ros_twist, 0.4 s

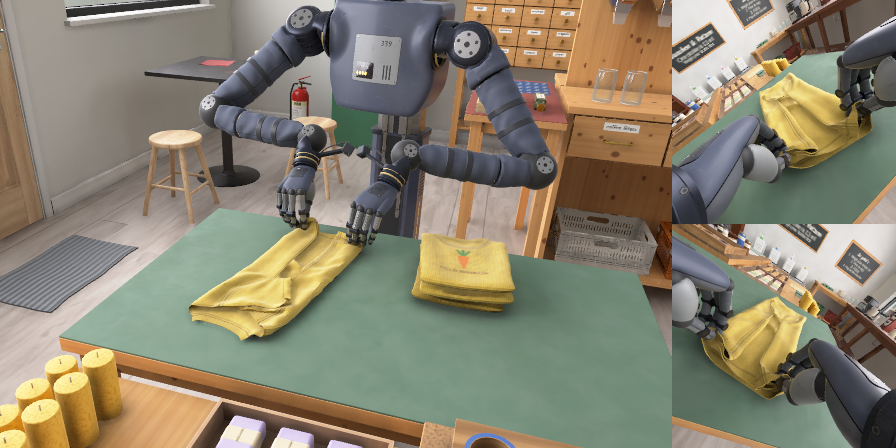R 424 -32 28, 21 17 -96, 97 8 23, 0, tips 17 47 121, 23 55 125, 3 50 123, -13 49 122, -27 51 109. L 426 103 28, 19 -17 -97, -97 10 -21, 0, tips 14 -47 121, 17 -59 126, 3 -54 124, -13 -51 122, -28 -53 109. Base. Camera 1448 556 583, -81 -40 -43, -45 89 3

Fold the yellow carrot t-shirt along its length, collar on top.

right_twist: {linear: {x: 0.024, y: 0.000, z: 0.043}, angular: {x: 0.00, y: 0.02, z: 0.00}}
right_gripper: {position: 0.000}
right_thumb: {thumb_x: 0.000, thumb_y: 0.000, thumb_z: 0.000}
right_index: {index_x: 0.000, index_y: -0.002, index_z: 0.001}
right_middle: {middle_x: 0.000, middle_y: 0.000, middle_z: 0.000}
right_ring: {ring_x: 0.000, ring_y: 0.000, ring_z: 0.000}
right_little: {little_x: 0.000, little_y: -0.002, little_z: 0.000}
left_twist: {linear: {x: 0.026, y: 0.001, z: 0.042}, angular: {x: 0.00, y: 0.00, z: 0.00}}
left_gripper: {position: 0.000}
left_thumb: {thumb_x: 0.000, thumb_y: 0.000, thumb_z: 0.000}
left_index: {index_x: 0.000, index_y: 0.000, index_z: 0.000}
left_middle: {middle_x: 0.000, middle_y: 0.000, middle_z: 0.000}
left_ring: {ring_x: 0.000, ring_y: 0.000, ring_z: 0.000}
left_little: {little_x: 0.000, little_y: 0.000, little_z: 0.000}
cmd_vel: {linear: {x: 0.000, y: 0.000}, angular: {z: 0.000}}
